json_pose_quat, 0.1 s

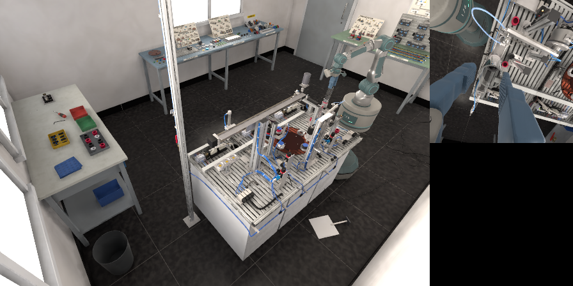R 420 -173 1172, 4 3 -100, 100 7 4, 48. Base. Camera 2384 669 2240, -45 -57 -68, -78 62 0
{"arm": {"position": [0.420, -0.173, 1.172], "rotation": [0.003, 0.680, 0.733, 0.023], "gripper": 0.048}, "base": [0.000, 0.000, 0.000]}

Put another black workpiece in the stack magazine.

{"arm": {"position": [0.420, -0.174, 1.171], "rotation": [0.002, 0.680, 0.733, 0.023], "gripper": 0.053}}
